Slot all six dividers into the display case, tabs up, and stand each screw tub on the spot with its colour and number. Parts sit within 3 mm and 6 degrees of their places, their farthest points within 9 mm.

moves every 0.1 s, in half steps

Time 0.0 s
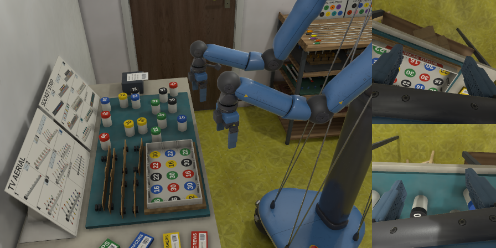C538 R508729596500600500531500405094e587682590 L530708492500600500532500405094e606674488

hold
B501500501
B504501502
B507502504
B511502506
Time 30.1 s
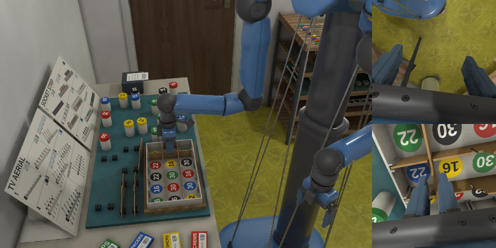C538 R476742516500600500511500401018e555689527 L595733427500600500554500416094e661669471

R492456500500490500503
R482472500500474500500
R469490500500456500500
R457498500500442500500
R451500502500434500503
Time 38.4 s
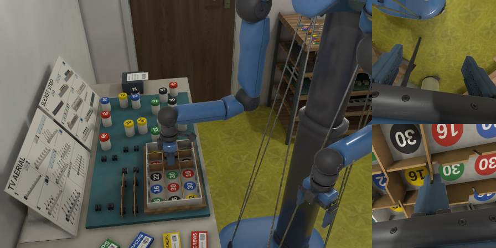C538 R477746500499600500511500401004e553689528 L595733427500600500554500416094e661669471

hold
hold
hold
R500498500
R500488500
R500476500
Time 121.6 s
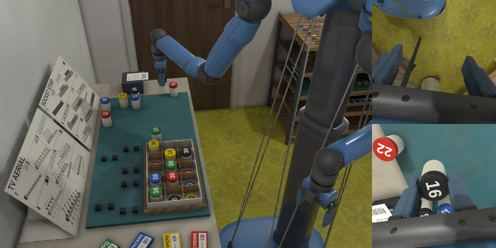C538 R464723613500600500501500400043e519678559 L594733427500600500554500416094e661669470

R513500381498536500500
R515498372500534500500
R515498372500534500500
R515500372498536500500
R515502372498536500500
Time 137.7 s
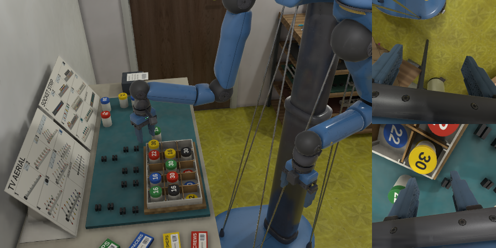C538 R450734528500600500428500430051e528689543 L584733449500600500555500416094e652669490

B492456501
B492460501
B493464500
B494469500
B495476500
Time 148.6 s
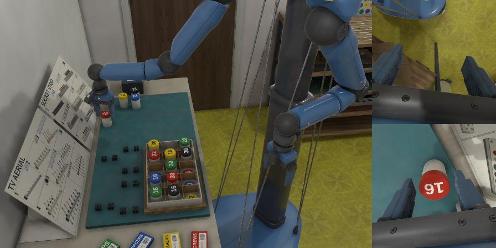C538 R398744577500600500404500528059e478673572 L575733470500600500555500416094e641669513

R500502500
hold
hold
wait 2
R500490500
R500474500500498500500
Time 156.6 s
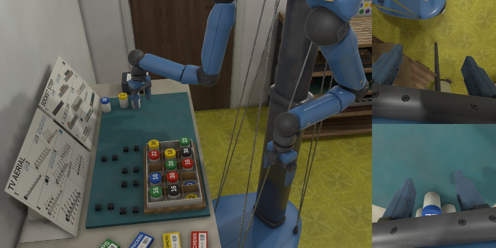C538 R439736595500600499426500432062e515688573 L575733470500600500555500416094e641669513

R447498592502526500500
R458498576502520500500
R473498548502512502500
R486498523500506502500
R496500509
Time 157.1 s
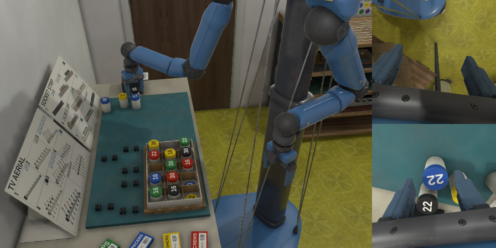C538 R429736612500600499416500445062e503685581 L575733470500600500555500416094e641669513

hold
hold
hold
R498508498502502500500
R495516497
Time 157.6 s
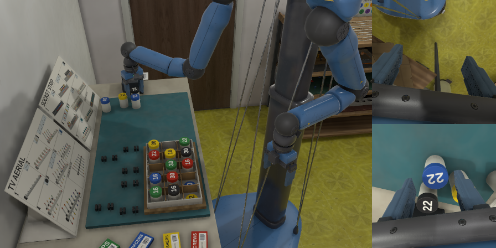C538 R429737612500600500416500446062e502684581 L575733470500600500555500416094e641669513

R498522498500500500500
R500522500500500500470
R500516500500500500500
R500508498
hold
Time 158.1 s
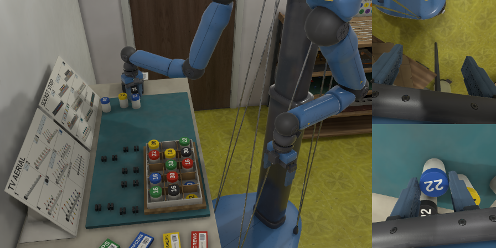C538 R429741612500600500416500446046e502684581 L575733470500600500555500416094e641669513

R500500500
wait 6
R500500502
hold
hold
hold
R500492500
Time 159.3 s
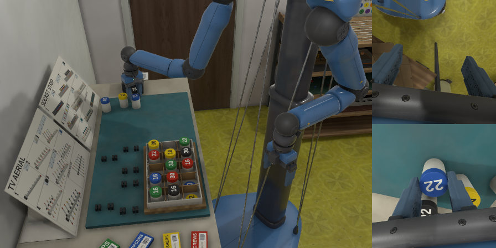C538 R429741612500600500416500446043e502684581 L575733470500600500555500416094e641669513

R500478500
R500450500500496500500
R500428500500492500500
R500428498500486500500
R503440495500478500500
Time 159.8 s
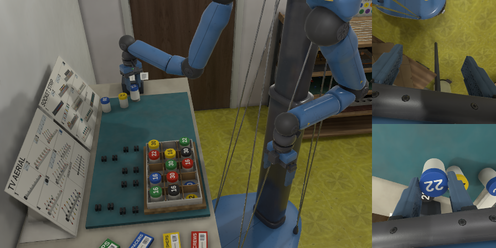C538 R429726612500600500421500439043e501684581 L575733470500600500555500416094e641669513

R511466482500472500500
R519488463500470498500
R532498436500470498500
R546498413500470500500
R553500399500470500500
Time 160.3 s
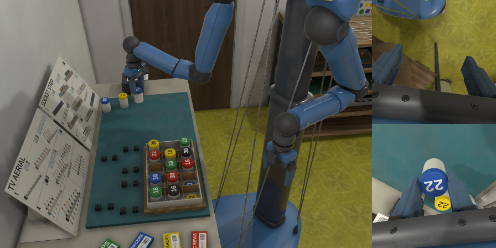C538 R436723599500600501440500420043e509687575 L575733470500600500555500416094e641669513

R556500395498470500500
R554500395498470500500
R554500395500470500500
R554500395500470500500
R554500393498470498500
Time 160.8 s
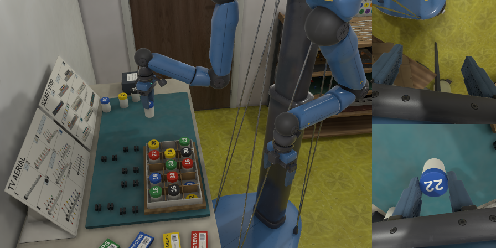C538 R453723566499600501468501405043e528689569 L575733470500600500555500416094e641669513

R554500393498470498500
R554500393498470498500
R554500393498470498500
R554500395498470498500
R551500400500472500500
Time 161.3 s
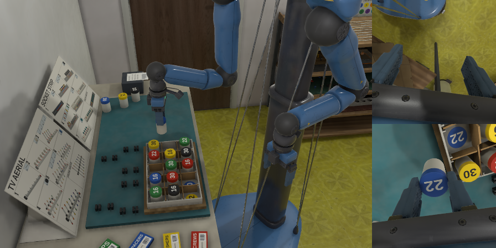C538 R468723537500600501497501400043e536689572 L575733470500600500555500416094e641669513

R547500409500474500500
R533506432498480498500
R520510457498488498500
R510514478
R503514493
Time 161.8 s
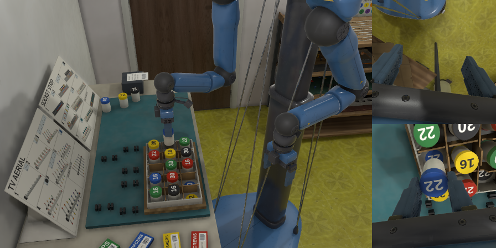C538 R475726524500600501510501401043e534689572 L575733470500600500555500416094e641669513

R500508500
hold
R500500500
hold
R500502500
R500512500
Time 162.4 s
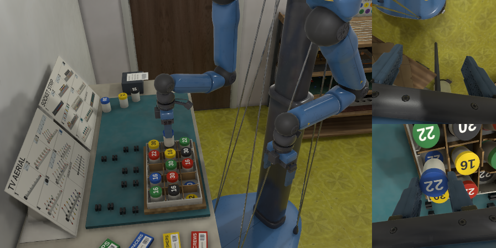C538 R475727524500600500510500401043e535689573 L575733470500600500555500416094e641669513

R500526500
R500542500
R500554500
R500546500
R502532502500500500510
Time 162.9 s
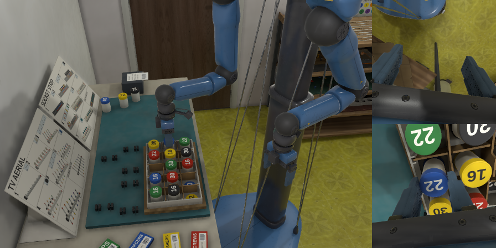C538 R475739524500600500510500401043e536689574 L575733470500600500555500416094e641669513

R502516502500500500508
R500506500
hold
hold
hold
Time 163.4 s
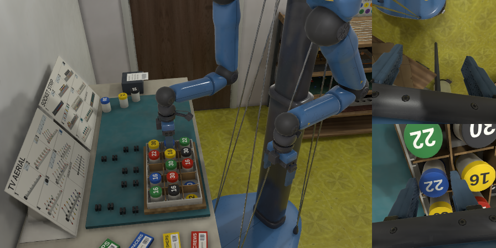C538 R475741524500600500510500401051e537689574 L575733470500600500555500416094e641669513

hold
hold
hold
R500488500
R500478500
R498478502
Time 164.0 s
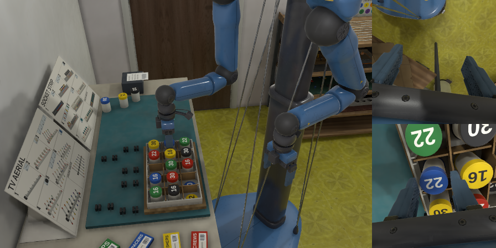C538 R475738524500600500510500401051e536689574 L575733470500600500555500416094e641669513

R495484507500500500511
R482490524500504500500
R468496545500506500500
R455500570500508500500
R442500587500512500500
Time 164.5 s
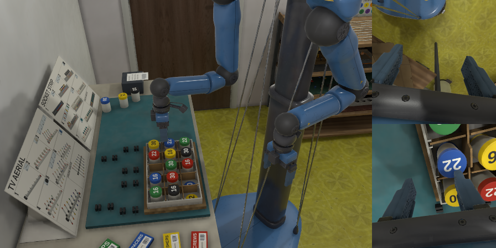C538 R468736534500600500506500400062e537689573 L575733470500600500555500416094e641669513

R435500595500514500500
R434500599500512502500
R434500599502512502500
R434500599502514500500
R434500597502514500500
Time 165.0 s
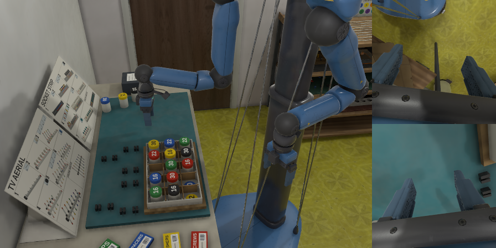C538 R450736561500600499493499400062e529690569 L575733470500600500555500416094e641669513

R434500599502512502500
R434500599502512502500
R432498599502514500500
R432498599502514500500
R432500599502514502500
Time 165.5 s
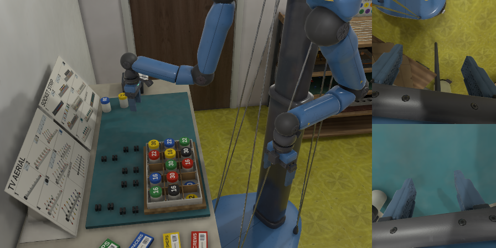C538 R432736588501600499481500402062e509687573 L575733470500600500555500416094e641669513

R432500597502512502500
R434498595500512502500
R443498583500512502500
R453498569502510500500
R470498545
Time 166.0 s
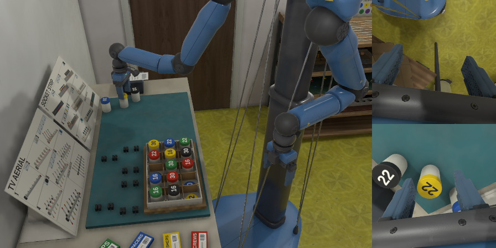C538 R417736611500600499470499404062e490679584 L575733470500600500555500416094e641669513

R484498522502502502500
hold
R500498500
R500498500500500500500
hold
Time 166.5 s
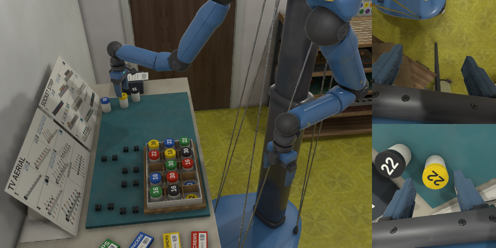C538 R413736615500600500469500405062e488677586 L575733470500600500555500416094e641669513

R500502498
R500508498
R498516498
R498524498
R500528498
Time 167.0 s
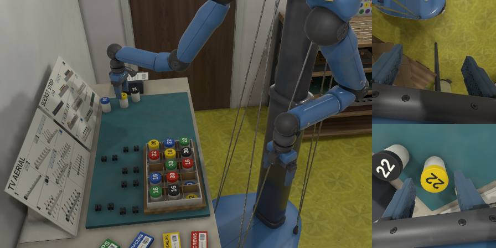C538 R413740615500600500469500405062e487677585 L575733470500600500555500416094e641669513

R500524500
R500516500500500500470
R500508500
R500504500
hold
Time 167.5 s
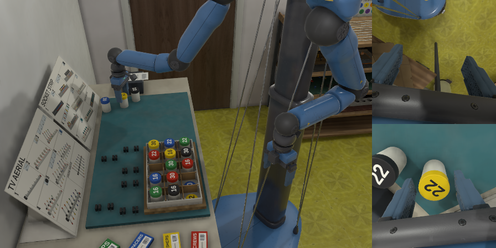C538 R413744615500600500469500405062e487677586 L575733470500600500555500416094e641669513

hold
hold
hold
hold
hold
R500490500
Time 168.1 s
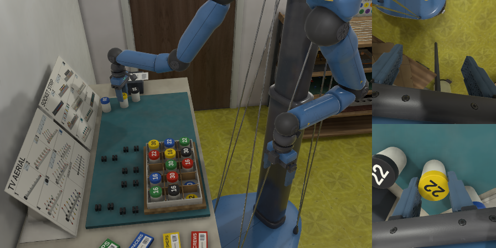C538 R413744615500600500469500405043e487677586 L575733470500600500555500416094e641669513

R500478500
R500450500500498500500
R502424500500494500500
R502418498500488500500
R504428491500482500500
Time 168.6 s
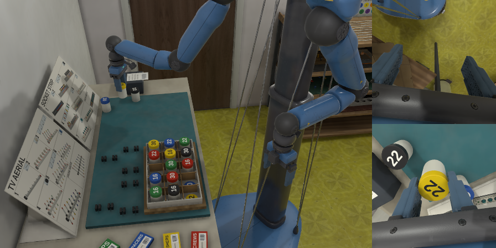C538 R413727615500600500475500403043e488677585 L575733470500600500555500416094e641669513

R515454473500478500500
R529482449500476498500
R542496424500478498500
R550498404498478500500
R557500397498476500500
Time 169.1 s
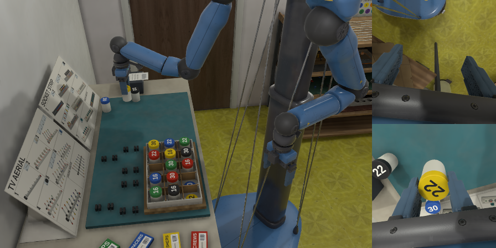C538 R423723595500600500497500400043e497683578 L575733470500600500555500416094e641669513

R560500394500476500500
R560500394500478498500
R558500394498478498500
R556500393498476500500
R556500393500476500500
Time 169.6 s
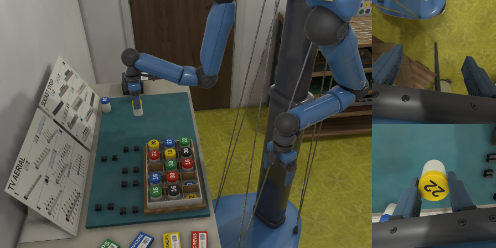C538 R440723566499600501520501402043e515688569 L575733470500600500555500416094e641669513

R556500395500476500500
R558500392498478500500
R558500392498478498500
R558500392498476498500
R556502395498476500500
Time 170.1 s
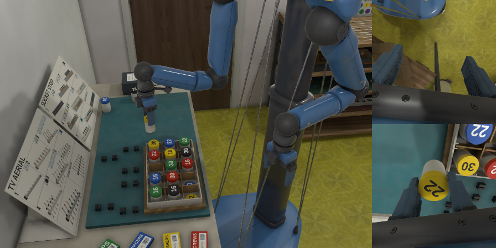C538 R456723536499600500542501409043e525689567 L575733470500600500555500416094e641669513

R556502393498478500500
R558500392498478498500
R558500392500476498500
R558500392500476498500
R555500391500478498500
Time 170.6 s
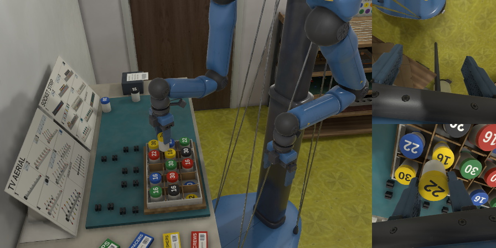C538 R473723507500600501561501421043e525689564 L575733470500600500555500416094e641669513

R555500391500478498500
R557500390498476498500
R558500392498476500500
R558498392498478500500
R556498393498478498500
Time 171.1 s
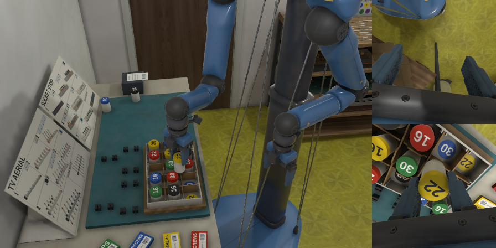C538 R489723478499600500577501436043e521687550 L575733470500600500555500416094e641669513

R551502400500478498500
R541516420500484500500
R529526443498490500500
R516526468498494498500
R506518489
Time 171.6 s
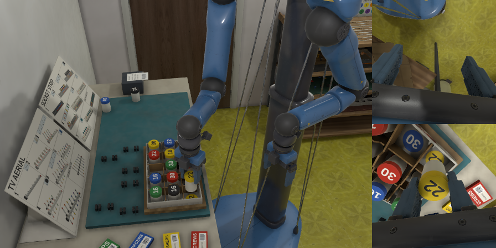C538 R497728462500600501584500446043e520683537 L575733469500600500555500416094e641669513

R500508498
hold
hold
hold
hold
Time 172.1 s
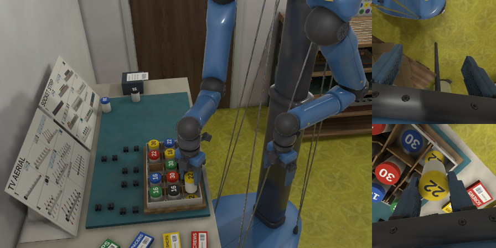C538 R497729462500600500584500446043e520683537 L575733470500600500555500416094e641669513

R500512500
R500528500
R502544500
R502554500
R500546500
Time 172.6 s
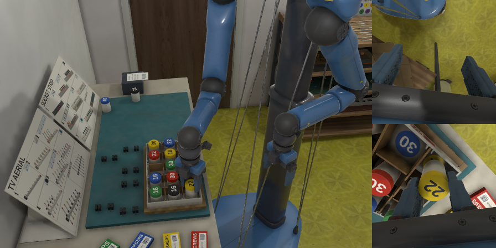C538 R497740462500600500584500446043e520684538 L575733470500600500555500416094e641669513

R500532500500500500510
R500516502500500500508
R500506502
hold
hold
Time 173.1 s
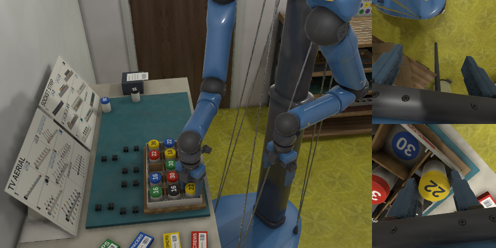C538 R497743462500600500584500446053e520684538 L575733470500600500555500416094e641669513

R500500500
hold
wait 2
R500488500
R500476500
R500468502
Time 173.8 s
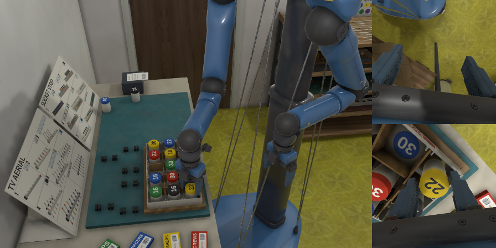C538 R497741462500600500584500446051e520684538 L575733470500600500555500416094e641669513

R497466505
R486480519500506500500
R471494539500512500511
R456500564500518500500
R439500584500524500500
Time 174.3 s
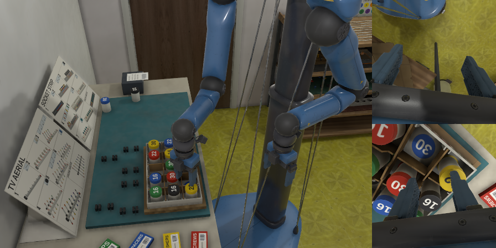C538 R491736470500600500579500439051e520686544 L575733470500600500555500416094e641669513

R434500595500528502500
R432500597500530502500
R430500598500530500500
R430500598502528500500
R430500598502528502500
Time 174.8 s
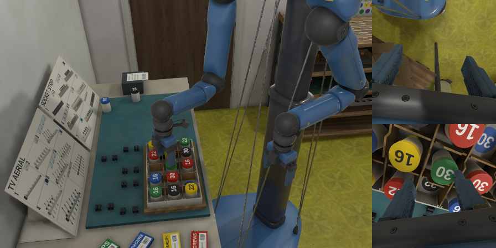C538 R472736497501600500559499420062e522689559 L575733470500600500555500416094e641669513

R428500596500530502500
R428500598500530500500
R428500598502528500500
R428500598502528502500
R428500598502530502500
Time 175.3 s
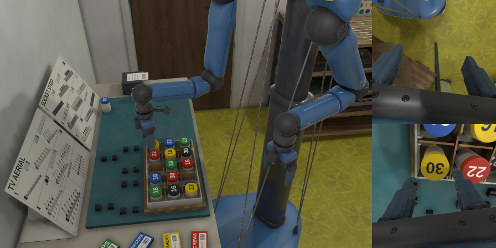C538 R452736524501600499535499406062e521689564 L575733470500600500555500416094e641669513

R428500598502530502500
R428498598502530502500
R426498599500528502500
R426500597500528502500
R428500598502530500500
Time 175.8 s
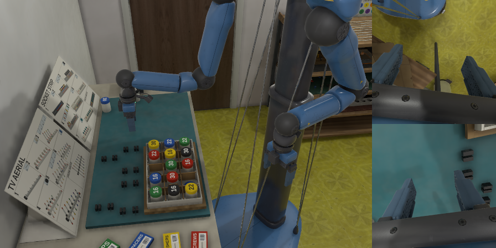C538 R432736552500600499507499400062e511687566 L575733470500600500555500416094e641669513

R428500598502530500500
R426498599502528502500
R426498599502528502500
R426498599500530500500
R426498599500530502500
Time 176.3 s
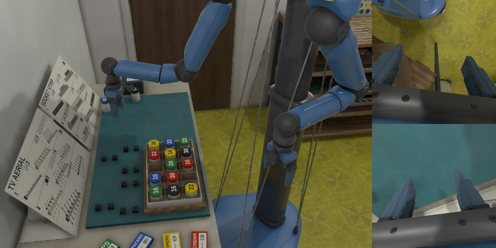C538 R412736579501600499478499402062e492681572 L575733470500600500555500416094e641669513

R428498598502528502500
R430498596502528500500
R435498584500526500500
R447498570500520502500
R466498544502512502500
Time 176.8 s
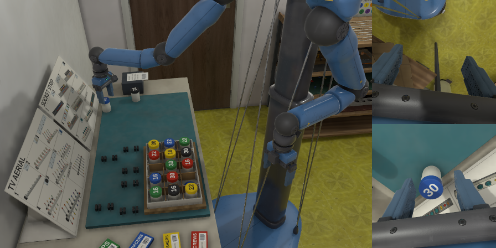C538 R395736604500600499455500411062e471667584 L575733470500600500555500416094e641669513

R484496520502508502500
R493496507
hold
hold
hold
